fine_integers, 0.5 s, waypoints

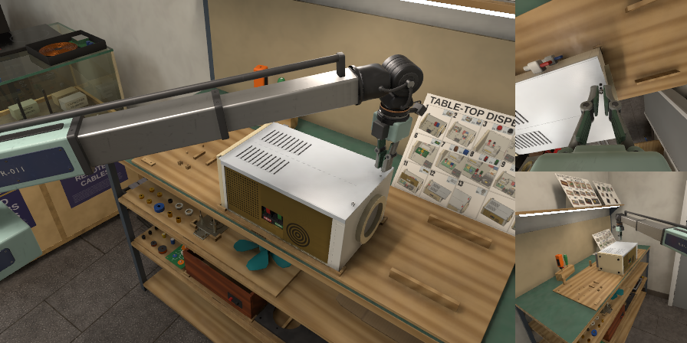R 791 -629 229, 0 0 -100, -26 -97 0, 8. Base. Camera -33 -926 829, 61 52 -60, 63 -77 -2
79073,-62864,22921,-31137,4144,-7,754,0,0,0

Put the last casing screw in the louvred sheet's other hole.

79083,-62693,22297,-31136,4151,-6,39,-54,2,-1
